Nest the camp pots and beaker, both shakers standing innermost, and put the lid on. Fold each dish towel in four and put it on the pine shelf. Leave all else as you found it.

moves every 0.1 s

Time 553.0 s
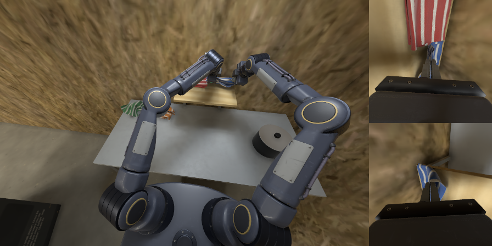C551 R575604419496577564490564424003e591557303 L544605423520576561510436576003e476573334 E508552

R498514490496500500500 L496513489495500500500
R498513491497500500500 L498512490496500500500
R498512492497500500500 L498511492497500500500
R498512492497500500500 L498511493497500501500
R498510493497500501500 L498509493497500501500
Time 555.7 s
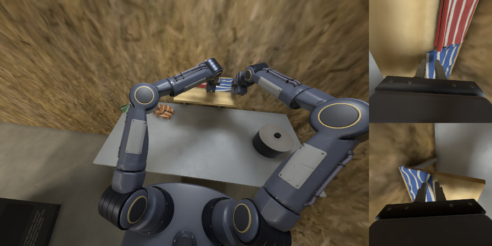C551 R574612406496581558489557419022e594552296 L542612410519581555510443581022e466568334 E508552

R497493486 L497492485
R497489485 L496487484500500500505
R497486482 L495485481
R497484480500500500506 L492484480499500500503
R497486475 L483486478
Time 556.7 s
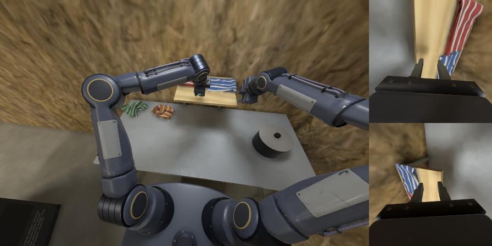C551 R573602377496581558489558419040e594537270 L523601387519584551510446584039e444553323 E508552

R500497455499499501500 L462492471496500501500
R499502457500499502500 L462495472496500501500
R498512461500497504500 L462503476494500500500
R496521464500496506500 L461512480493500501500e471498483
R496529468501495507500 L463520486491500501500
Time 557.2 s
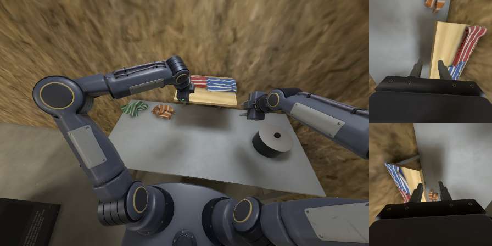C551 R572606359489581558489557419040e589532252 L506601376518588545511453588039e427547311 E508552

R496532469501495508500 L463526488490500502500
R496531470501495508500 L463529489489500502500
R496528473501495507500 L462531488490500501500
R497521480501496505500 L463530489490500501500
R498513487500497503500 L463529488490500502500
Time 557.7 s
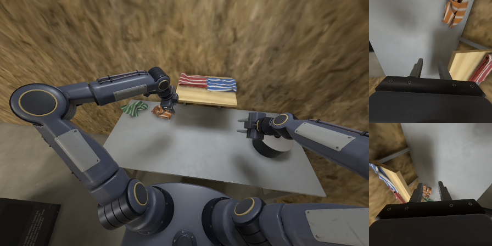C551 R571621345475577558488557419040e587531247 L487616371517594529512469594039e416549306 E508552

R499505493 L466527489490500502500e482510497
L468525490491500501500
L476519492493500501500
L485512495496500501500
L493505497
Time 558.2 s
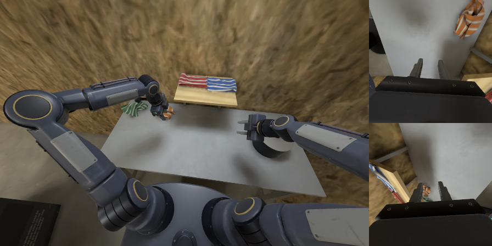C551 R571622344474577558489557419040e587531246 L473627366515598515512483598039e410553305 E508552

R500500499
L500499499500500500500
hold
L500499499
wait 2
R501500498
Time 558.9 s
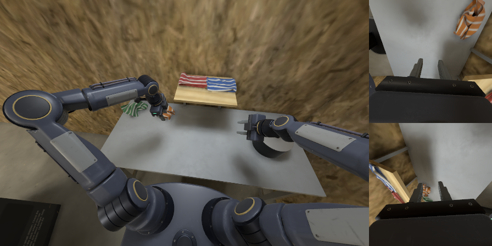C551 R571622344474577558489557419040e587531247 L473627366515598515512483598039e409553304 E508552

hold
hold
hold
B500503500
B500513500
B500528500
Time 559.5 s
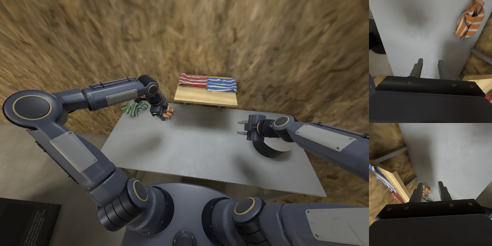C551 R570623344473577558489557419040e586531247 L473627366514598515512483598039e408553305 E508552

B500543500
B500555500
B500561500
B500562500
B500562500
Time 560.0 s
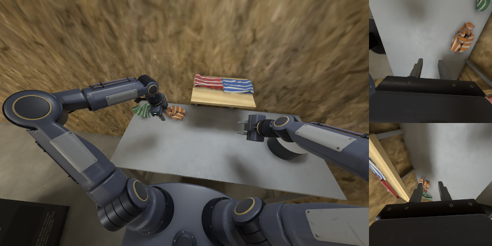C551 R571622344474577558489557419040e587531246 L473627366515598515512483598039e409553304 E508552

B500556500
B500548500
B500534500
B500520500
hold
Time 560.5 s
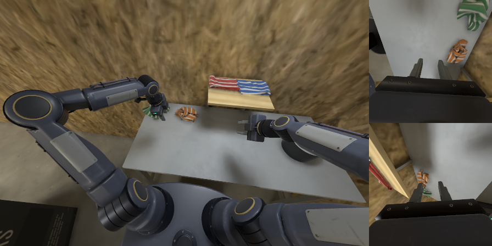C551 R572622344474577558489557419040e589531246 L474628366515598515512483598039e411553304 E508552

hold
hold
hold
hold
hold
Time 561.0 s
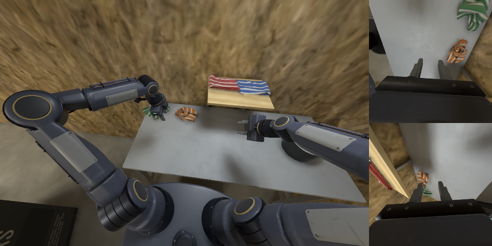C551 R571622344474577558489557419040e587531246 L473627366515598515512483598039e409553304 E508552

hold
L499501501500498500500
L498503503500496500500
L496506507499491500500
L495509510498487500500
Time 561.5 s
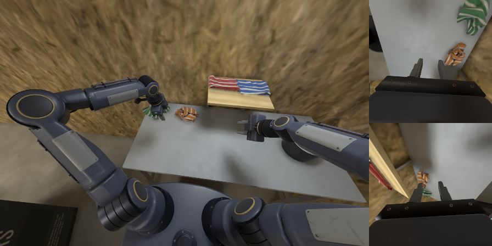C551 R571622344474577558489557419040e587531247 L472629369513598515503484599039e410554306 E508552

L493511513498484499500
L492512514498483499500
L492513514498482500500
L493513514498482500500
L493513515498482500500
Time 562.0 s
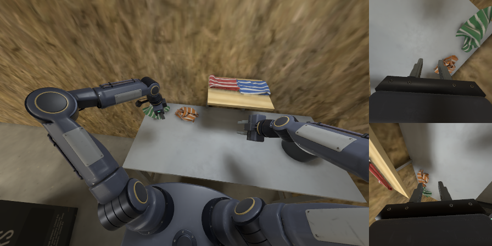C551 R571622344474577558489557419040e587531246 L468636376509598515473488596039e412556311 E508552

L492512515498482499500
L493513514498482499500
L492512514498483500500e503511512
L493512515498483500500
L492512515498482500500
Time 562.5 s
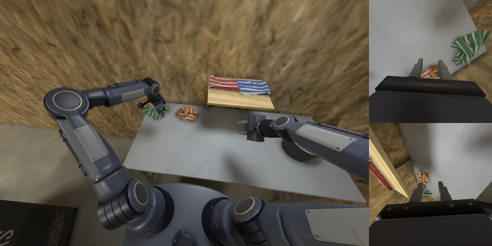C551 R571622344474577558489557419040e587531246 L464643384506599513444492583039e414561317 E508552

L492513514498482500500
L493513514499482500500
L493513514499482499500
L492513515498482499500
L492512515498482499500
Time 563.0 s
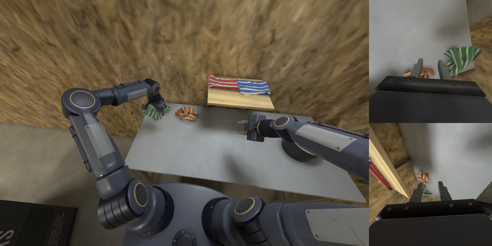C551 R571622344474577558489557419040e587531246 L461649392503599511423495563039e418566323 E508552

L493512514498483500500
L493513514498482500500
L493513514498482500500
L493513514498482500500
L493512514498483500500e506517512
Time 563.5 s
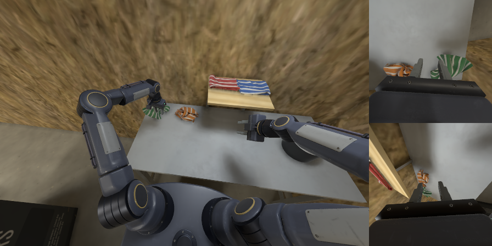C551 R571622344474577558489557419040e587531246 L457656399501600507407498536039e422572329 E508552

L493512514498483499500
L492513514498482499500
L493513514498482500500
L493513515499482500500
L494512514499482500500
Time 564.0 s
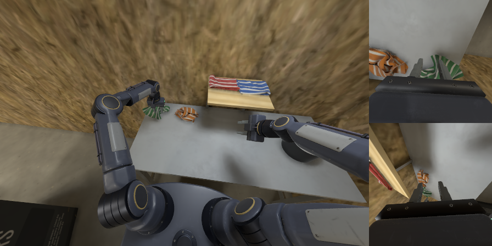C551 R571623344474577558489557419040e587531246 L453664408500600504400500502039e426581335 E508552

L493512514498482499500
L494511513498484499500
L493511512498485500500
L495508509499489500500
L497505506500493500500
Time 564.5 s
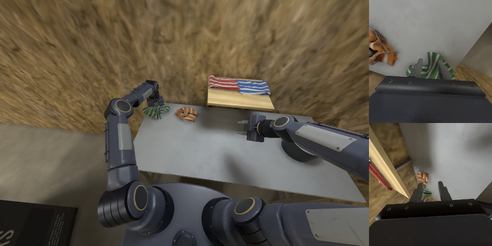C551 R571623344474577558489557419040e587531246 L450670414500600500403500477039e432591340 E508552

L499501502500496500500
hold
hold
hold
L500501499
L499503499
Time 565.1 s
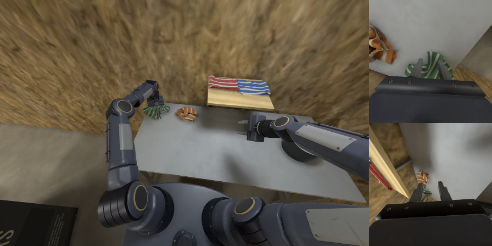C551 R571623344474577558489557419040e587531246 L450670415500600500403500474039e433592340 E508552

L499505500500499500500
L499505500
L500505500500499500500
L499505500
L499505500501499500500
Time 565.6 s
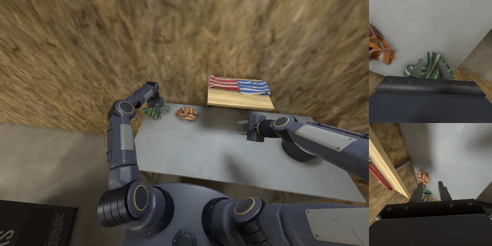C551 R571623344474577558489557419040e587531246 L450673415500600500404500473039e434594341 E508552

L500505500501498500500
L500505500
L500505500500499500500
L499505500500499500500
L499505499
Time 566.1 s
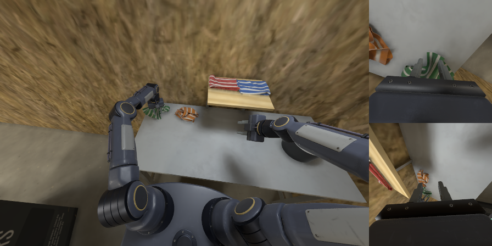C551 R571623344474577558489557419040e587531246 L449676416500600500404500471039e434596341 E508552

L499505500500499500500
L500505500500499500500
L500505500500498500500
L500505499
L499505499500499500500
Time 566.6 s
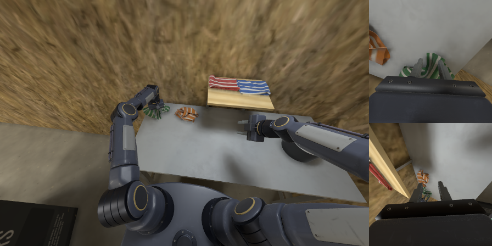C551 R571623344474577558489557419040e587531246 L449679416500600500405500468039e435598342 E508552

L499505500500499500500
L499505500
L500506500500499500500
L500506500
L500505500500499500500
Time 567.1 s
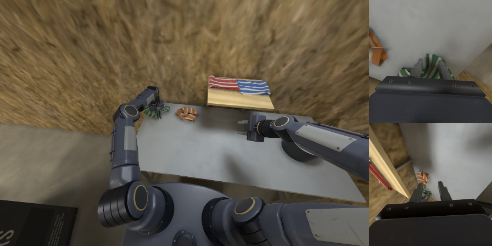C551 R571623344474577558489557419040e587531246 L449683416500600500406500467039e436601342 E508552

L499504500501498500500
L499505499
L499505499
L499505500500499500500
L499505500
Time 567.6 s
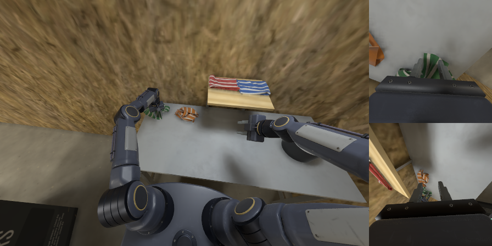C551 R571623344474577558489557419040e587531246 L448685417500600500406500465039e436603343 E508552

L500505500500499500500
L500505500
L500505499
L500506499
L500505499
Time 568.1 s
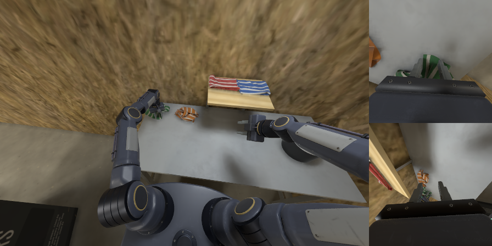C551 R571623344474577558489557419040e587531246 L448689417500600500407500464039e437606343 E508552

L500505499
L500505499
L500506499
L500505499
L500504499
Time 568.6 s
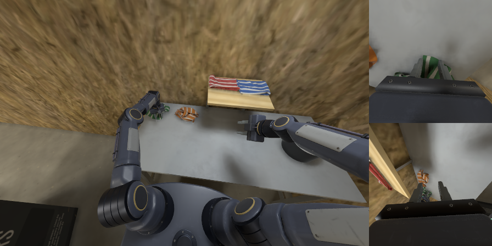C551 R571623344474577558489557419040e587531246 L448692417500600500407500464039e438608343 E508552

L500503499
L500499499
hold
hold
hold
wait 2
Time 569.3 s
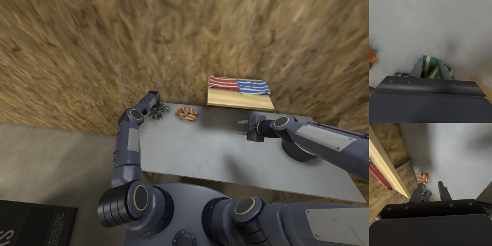C551 R571623344474577558489557419040e587531246 L448692417500600500407500464039e438608343 E508552

hold
L499500498
L499501498500499500493
L500502499
L500503499
L500502498500501500490
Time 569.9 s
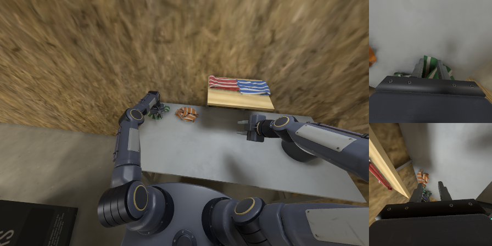C551 R571623344474577558489557419040e587531246 L448692418500600500407500463034e438609344 E508552

L500502498
L500503498500500500503
L500503498500500500495
hold
L500502498500500500493
L500502498500500500490
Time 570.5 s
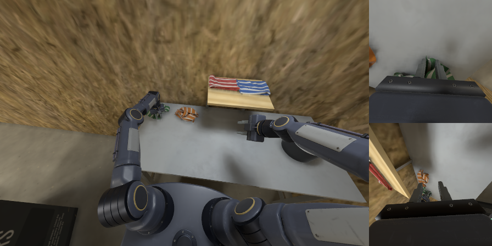C551 R571623344474577558489557419040e587531246 L448692418500600501407500464023e438608344 E508552

hold
hold
L500503499500500500494
hold
L501502498500500500497
hold
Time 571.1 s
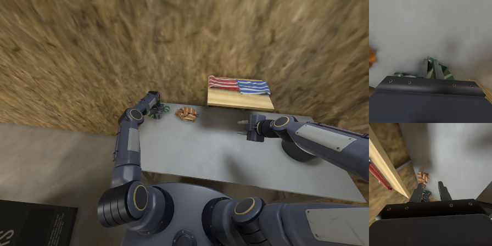C551 R571623344474577558489557419040e587531246 L448692418499600501407500463014e438608344 E508552

L500503498500500500495
hold
L500502498499500500492
hold
hold
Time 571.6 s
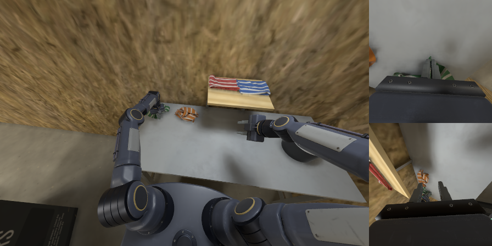C551 R571623344474577558489557419040e587531246 L448692418499600500407499463002e439609344 E508552

L500503498
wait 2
R499500499500500501500 L500498498500501499500
R498501498500500502500 L500491498500502499500
R497503496499501503500 L499477499500503500500
R496504495499502505500 L498464499500504500500
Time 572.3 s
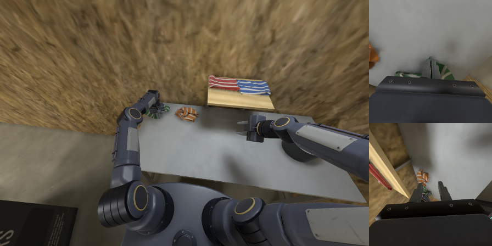C551 R570623343472577558488557418040e588531246 L448690417500600500406500465002e437605343 E508552

R494506494499502507500 L498455499500505500500
R494507494499501507500 L498453499500505500500
R494507494499501507500 L498451498500506500500
R494507494499502508497 L497451497500508499500
R493507494499502508500 L497451496500511499500
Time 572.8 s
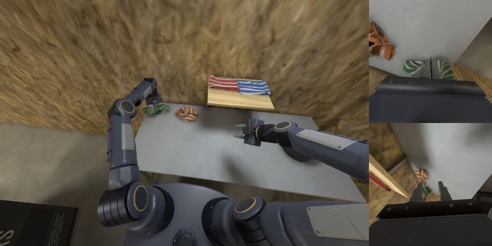C551 R567627341464574557478552418040e590532248 L447665417500600500403500476002e435591341 E508552

R493507495499502507500 L498451495500513500500
R494506495499501507500 L498452494500515500500
R494506494499501507500 L498453493500516500500
R494507494499502507500 L497452493500516500500e499484494
R493507494499502507500 L497452493500516500500
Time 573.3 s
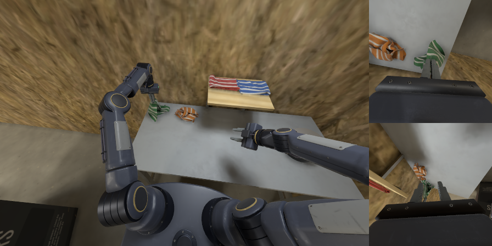C551 R564631339457570556469547417037e594534250 L446640415501600501400501502002e433579337 E508552

R494506495499502508500 L498453492500516500500
R494506494499502508500 L500454490499517500500
R494507494499502507500 L504455486500517500500
R494506494499501507497 L506458484500517500500
R493506494498501507500 L508460481500518501500
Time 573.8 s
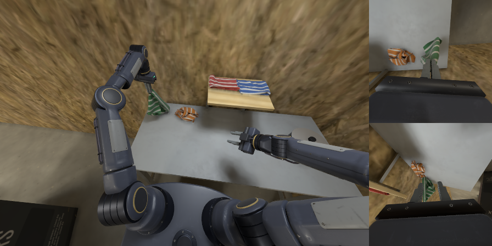C551 R561634336450565556461541418037e600537251 L446617409501600501405501531002e434569332 E508552

R494507495498502507500 L509461480500518500500
R494507495499502507500 L510462479500518500500
R494506495499502508500 L510461479500518500500
R494506494499502508500 L510460478500518500500
R494506494499501507500 L510462479500517500500
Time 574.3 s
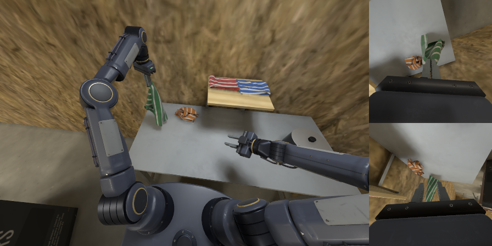C551 R558637335444560556454533418034e607543253 L451599401500600501418500557002e434558325 E508552

R493506495499501507500 L513465478500518500500
R493506495499502507500 L517468476499518500500e502488490
R494506495499502507500 L523474473499518500500e500487488
R494506494499502507497e519519499 L528478470500518500500e499486486
R494507494499502507500e520522498 L532482468500517500500
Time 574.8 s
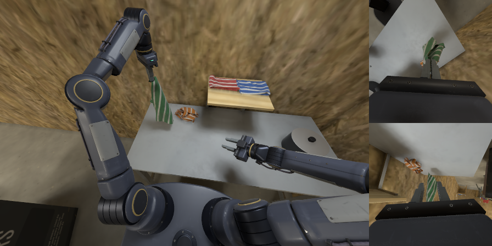C551 R555641332438553557447525419034e616551254 L462583387500600500442500582002e435550318 E508552

R494507494499502507500e521524497 L533483467500517500500
R494506495498501508500e520525497 L534483467500518500500
R494506496498501507500 L532484469500517499500
R494506495499502507500 L532485469500516499500
R493506495499502507500e519529494 L531486471500515500500
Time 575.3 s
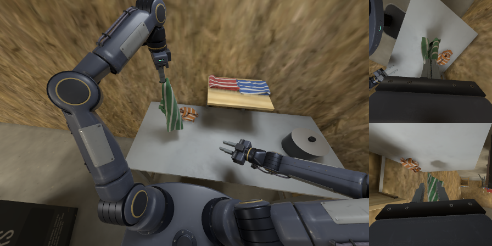C551 R552645330433547557442515420031e626563252 L479575372501600501469500595002e436544311 E508552

R494506495499502508500e519531493 L528489473500513500500
R494506495499502507500e516530494 L526493477499510500500
R493506494499502507500e514529494 L523497480499507500500
R493506495499501507497e513530493 L524498480500506500500
R494505495499501507500 L523498481500506499500
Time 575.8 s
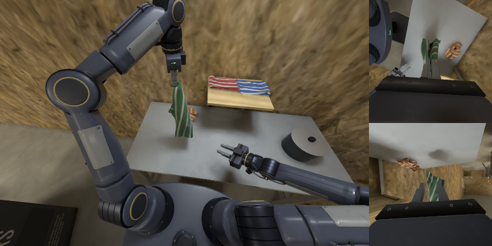C551 R549648328429538559438506422031e634579248 L492572361500600500485500599002e440542310 E508552

R494505496499502506500 L523497480500506499500
R495503496499501505500e506520495 L521498482500506500500
R497502497e504513496 L520498483500505500500
R499501498500500501500e502506497 L515499487500504500500
Re500503500 L508499492500503499500
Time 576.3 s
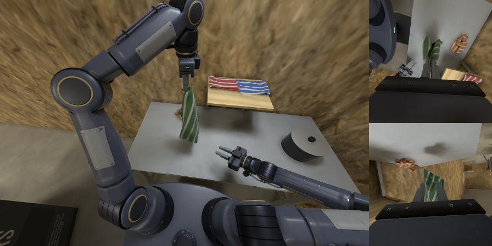C551 R547650327427534560437500422028e637588245 L503571353500600500495500600002e444541309 E508552

L503499495
L500499498
hold
hold
hold
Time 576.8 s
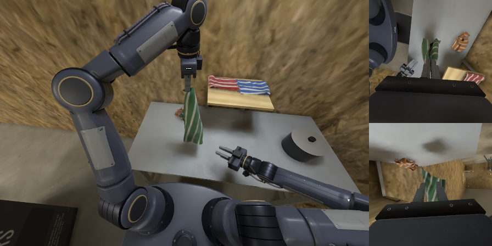C551 R547650327427534560437500423028e637588245 L504571352501600500496500600002e444541309 E508552

hold
R498499500
hold
hold
hold
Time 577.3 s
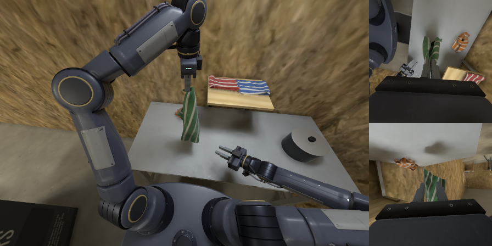C551 R547650327427534560437500423028e637588246 L504571352501600500496500600002e444541309 E508552

hold
hold
hold
hold
hold
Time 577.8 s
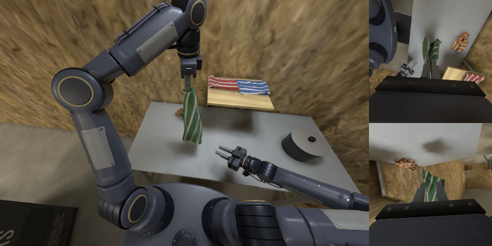C551 R547650327427534560437500423028e637588246 L504571352501600500496500600002e444541309 E508552

hold
hold
hold
hold
hold
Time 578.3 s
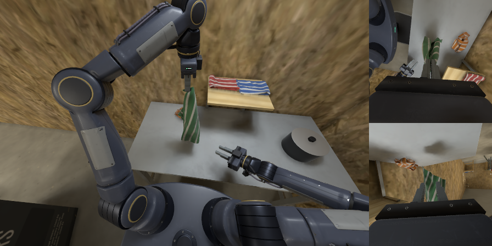C551 R547650327427534560437500423028e637588246 L504571352501600500496500600002e444541309 E508552

hold
hold
hold
hold
hold
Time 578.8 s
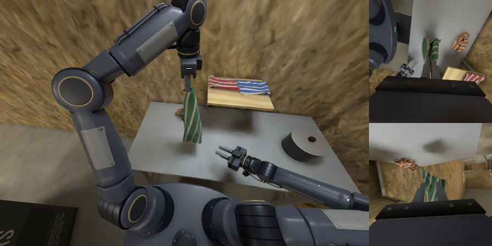C551 R547650327427534560437500423028e637588246 L504571352501600500496500600002e444541309 E508552

hold
hold
hold
hold
hold
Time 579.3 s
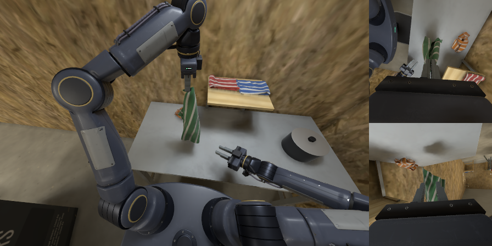C551 R547650327427534560437500423028e637588246 L504571352501600500496500600002e444541309 E508552

hold
hold
hold
hold
hold
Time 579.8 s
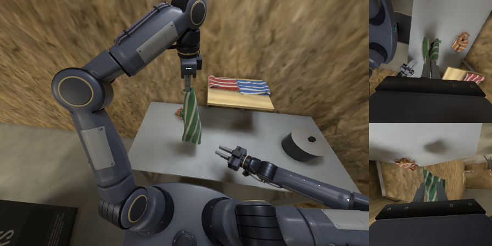C551 R547650327427534560437500423028e637588246 L504571352501600500496500600002e444541309 E508552

hold
hold
hold
hold
hold
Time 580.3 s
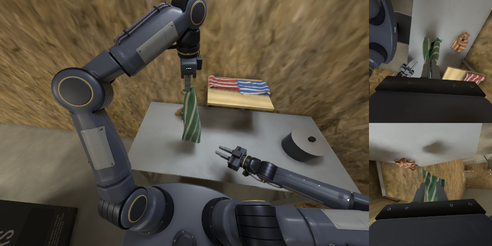C551 R547650327427534560437500423028e637588246 L504571352501600500496500600002e444541309 E508552

hold
hold
hold
hold
hold
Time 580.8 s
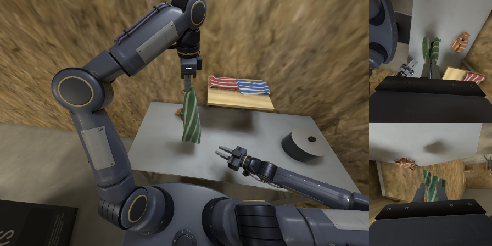C551 R547650327427534560437500423028e637588246 L504571352501600500496500600002e444541309 E508552

hold
hold
hold
hold
hold
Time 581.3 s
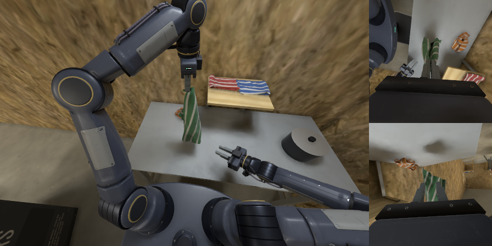C551 R547650327427534560437500423028e637588246 L504571352501600500496500600002e444541309 E508552

hold
hold
hold
hold
hold
hold
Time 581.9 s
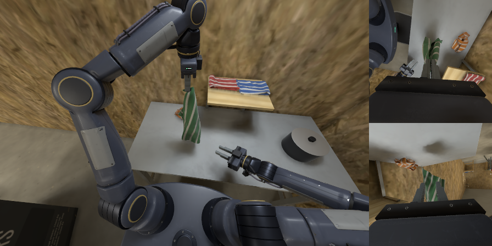C551 R547650327427534560437500423028e637588246 L504571352501600500496500600002e444541309 E508552

L499499499500499500500
L499499499500497500500
L499499499500494500500
L498499499500491500500
L498499500500487500500
